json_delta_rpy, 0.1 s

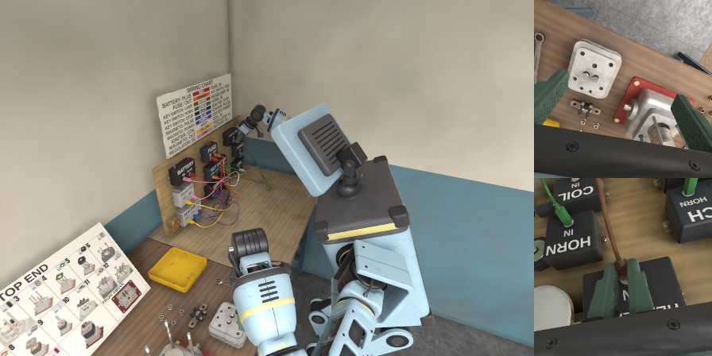R 646 -581 269, 56 -9 -82, 17 99 1, 11. L 338 336 229, 0 0 -100, -1 100 0, 110. Base. Camera 229 747 870, 15 -84 -52, -98 -20 4

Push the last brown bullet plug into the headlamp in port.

{"right": {"position": {"x": -6.1, "y": 1.1, "z": 0.4}, "rotation": {"roll": -0.1, "pitch": 0.4, "yaw": 0.2}, "grip": 0.00}}
